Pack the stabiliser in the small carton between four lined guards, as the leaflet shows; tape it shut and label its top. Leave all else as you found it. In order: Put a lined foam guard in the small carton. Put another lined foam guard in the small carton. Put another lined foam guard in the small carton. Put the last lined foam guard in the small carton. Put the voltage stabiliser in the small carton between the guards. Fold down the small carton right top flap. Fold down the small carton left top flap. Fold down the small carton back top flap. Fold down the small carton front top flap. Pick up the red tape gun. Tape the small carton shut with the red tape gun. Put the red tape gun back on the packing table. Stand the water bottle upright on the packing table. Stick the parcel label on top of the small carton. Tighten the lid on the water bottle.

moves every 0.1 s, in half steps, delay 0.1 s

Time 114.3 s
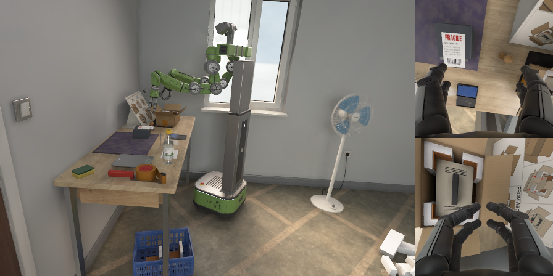C519 R408613839468591473406467502009t518487647i518512647m482513647r482487647e508568851 L397615742487599499492500600126t518574647i518426647m482426646r482574646e481573756

B484462445
B488471458
B493482473
hold
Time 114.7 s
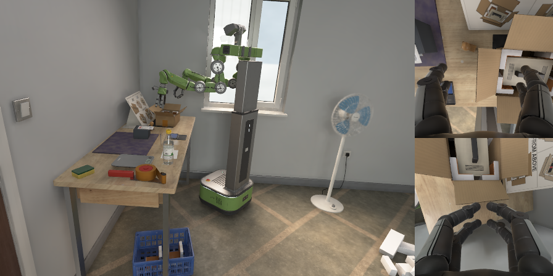C519 R429612867464591477407467515009t518487647i518512647m482513647r482487647e525568863 L405615772486599500506500600126t518574647i518426647m482426646r482574646e487573772

hold
hold
hold
hold
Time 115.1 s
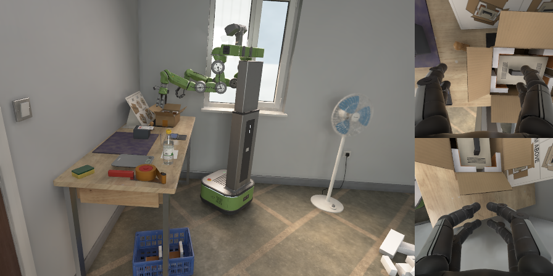C519 R430613870465591478407468516009t518487647i518512647m482513647r482487647e528568864 L404616775487599501508500600126t518574647i518426647m482426646r482574646e488573774

hold
L510492504
hold
hold
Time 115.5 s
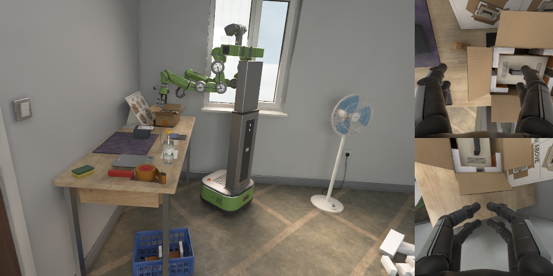C519 R432612870464591478407467516009t518487647i518512647m482513647r482487647e528568864 L406615776486599501508500600126t518574647i518426647m482426646r482574646e489573774

R499504497
R501524498
R503548499
R501570498
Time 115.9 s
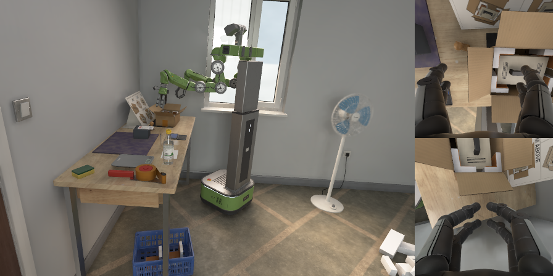C519 R431616870465591478407468516009t518487647i518512647m482513647r482487647e528570864 L405616775487599501508500600126t518574647i518426647m482426646r482574646e489573774

R499582494 L505500503
R499574494 L502520501
R500552493e498510499 L499544502e499530502
R498514480e501510491 L498568503e497522501
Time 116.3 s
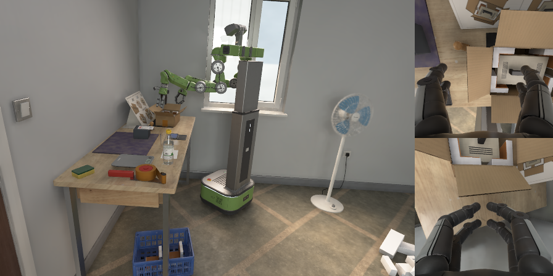C519 R430630869465591478407468516010t518487647i518512647m482513647r482487647e528574864 L405617776487599501508500600126t518574647i518426647m482426646r482574646e489574774

R499482464 L500578504
R499460450494500501500 L501568503
R501460439487500501500 L501548506501502503500
R498474428482500503500 L503510521
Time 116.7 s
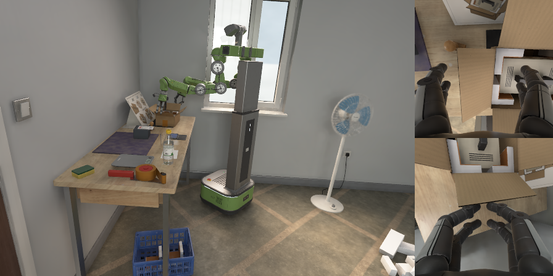C519 R429629863464591477407467517009t518487646i518513647m482513647r482487647e528575861 L404632776487599501508500600126t518574647i518426647m482426646r482574646e489579774

R498492425477500502500 L507476542
R497502422473500502500 L508456559
R498512425470500502500 L509454572
R496528431470500502500 L510466582
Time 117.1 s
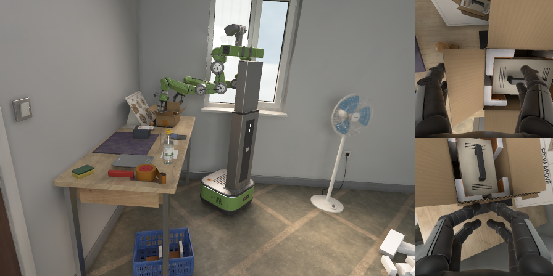C519 R428626847463585464407469522009t518488646i518513647m482513647r482487647e528575858 L405630784486599501508500600126t518574647i518424646m482424645r482574646e490578777

R497540444470500502500t501498501 L510484589i500504501m500505502
R499540464476500504500 L510508589i500505502m500506503
R502534482485500502500 L509524584m500506503
R505508508 L508542566i500503501m500505503
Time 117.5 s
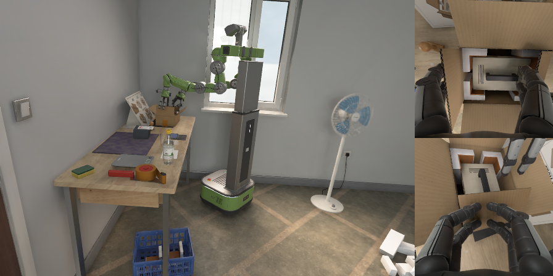C519 R427633835462576447408473528009t519488646i518513647m482513647r482489646e528578857 L406626801486599501508501600126t518574647i518425646m482424645r482574646e489575782

R506484532r500494503 L505552548i500503501m500506502
R507458561t499500500r500493503 L505554529m500507503
R509436579500502500500r500498501 L505548515
R520438565495512492500 L504532505i500499500m500507503r500498502
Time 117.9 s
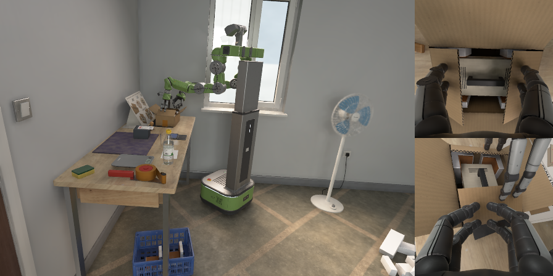C519 R428630840462574445408473528011t519486647i518513647m482513647r482487647e528577860 L407635812486599501508500600126t518574647i518428647m482424646r482576645e488578786

R534450536492524483500r500501499 Lr500497502
R546468498491536473500 Lm500506502
R551478471489544469500 Li500499500
R553488458487548468500
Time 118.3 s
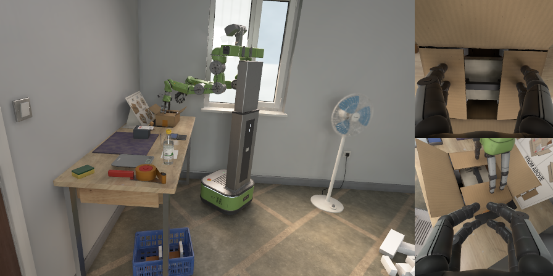C519 R434620849461576448412484544010t518486647i518513647m482513647r482487647e533575862 L407638813487599501508500600126t518574647i518427647m482425647r482574647e488579786

R551490457487548468500 Lm500506502
R551490457487548468500
R550490458486548470500
R553490458487548473500
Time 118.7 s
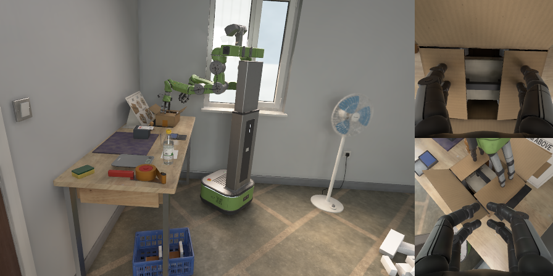C519 R444618840461580455432508573010t518486647i518513647m482513647r482487646e545576856 L407638813486599501508500600126t518574647i518426647m482426647r482574647e488579786

R553490458487550473500e545502477
R550488458487550473500
R549490460487550473500
R549490460487548475500 Lr500498500
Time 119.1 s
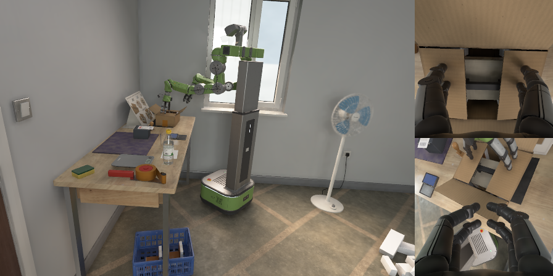C519 R455616831462584461466526590010t518486647i518513647m482513647r482487646e555576851 L407638813486599501508500600126t518574647i518426647m482426647r482574647e488579786

R549490460489546479500e523490491 Le500524500
R539492468492538483500
R528494478493526489500 Lr500498501
R516498489495514492500
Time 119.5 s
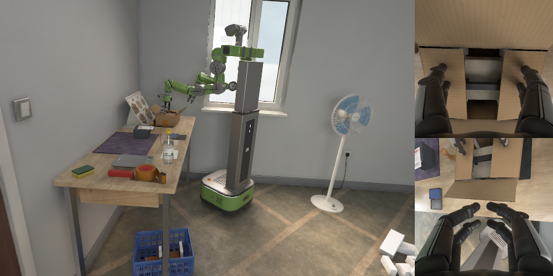C519 R465614823462587467503536593010t518486647i518513647m482513647r482487646e564575848 L407638813486599502508500600126t518574647i518426647m482426646r482574646e488582786

hold
hold
Lm500506502
L504504498
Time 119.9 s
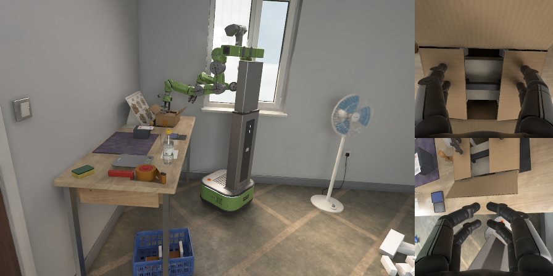C519 R466614822463587468508537592010t518486647i518513647m482513647r482487646e564576848 L407638813486599502508500600126t518574647i518426647m482426646r482574646e488582786

R502500501
R502500504
hold
hold
Lr500497502
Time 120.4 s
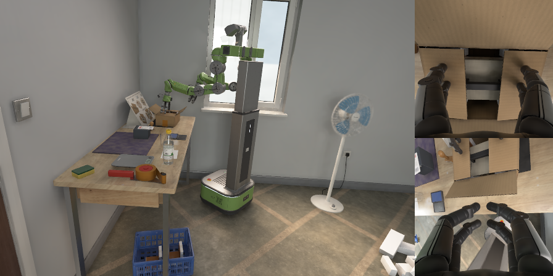C519 R466614823463587468508537592010t518486647i518513647m482513647r482487646e564576848 L407638813486599502508500600126t518574647i518426647m482426646r482574646e488582786

hold
R500512500e498514499 Le501500498
R500532500 Lr500497501
R497554501 Lm500506503
R496568502
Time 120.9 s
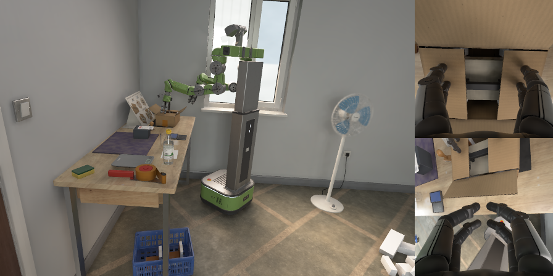C519 R465618823464587468508538592010t518486647i518513647m482513647r482487646e564579848 L407638813486599502508499600126t518574647i518426647m482426647r482574647e488582786

R497570501
R499558502 Lm500506502
R490530501
R475492503501500503500
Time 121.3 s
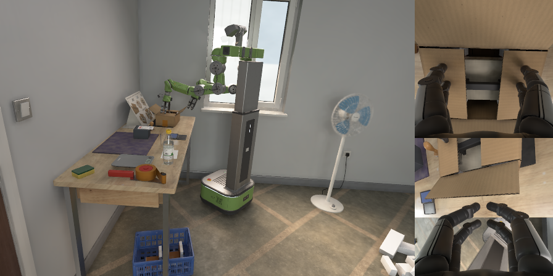C519 R464632823464587468508537592010t518486647i518513647m482513647r482487646e563583848 L407638813486599501508500600126t518574647i518426647m482426647r482574647e488581786

R455468504501502506500
R440462505501502506500
R429470507500504507500t501500500
R422484507501504510500
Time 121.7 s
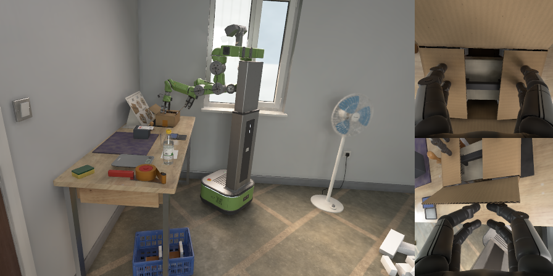C519 R456627823462587468507537593010t518487647i518513647m482513647r482487646e556581847 L407638813486599502508500600126t518574647i518426647m482427647r482574647e488582786

R420498506502504511500 Lm500505501r500498500
R420504506501506513500
R430510506500506512500
R445516505501504510500i500501500 Lm500504502
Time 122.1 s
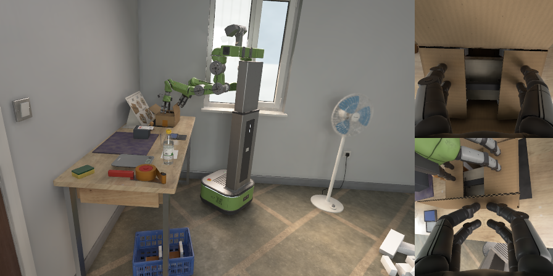C519 R439626825455584470508537593010t518487647i518512647m482513647r482487646e544578847 L407638813486599502508500600126t518574647i518426647m482427647r482574646e488582786

R467516503500502507500 L499492497m500504502
R487508501i500503501 L494470498r500498501
R493510500500502504500i500504502 L484438499m500502501r500499501
R486522500501502506500i500505502 L476412501m500498499r500501500
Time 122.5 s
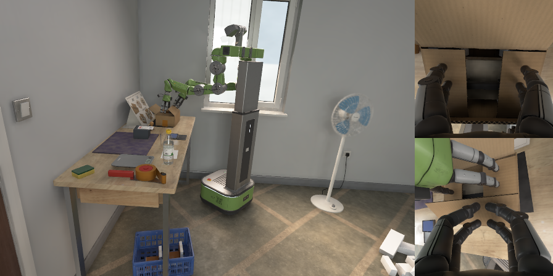C519 R430628826451582471508538592007t519487647i518510645m482513647r482487646e538579847 L406635813486599501508500600126t518574647i518426647m482430648r482572647e486579787

R480534502501502506500i500506503 L456410503500500507500m500496499
R480538502 L425430507501500517500
R486530500i500506503 L399460510502500527500m500498499r500501500
R493520500m500505503 L383482509502500534500
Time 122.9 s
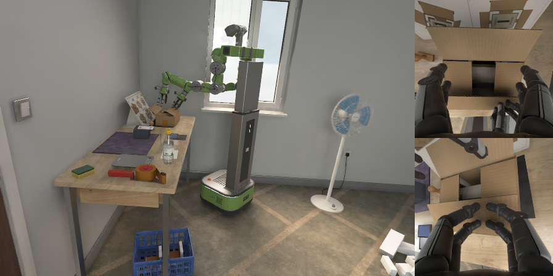C519 R426633826448580472507537593010t519487647i518513647m482509644r482487646e536580847 L396620814481598502508500600126t518574647i518426647m482426647r482573647e480573788

R498502506i500500499m500508504 L381494508503500537500
R504478517i500498499m500510505 L390496509504500538500
R507452533i500497499m500512506 L413496507502500534500
R510432549m500512505 L437496505502500527500
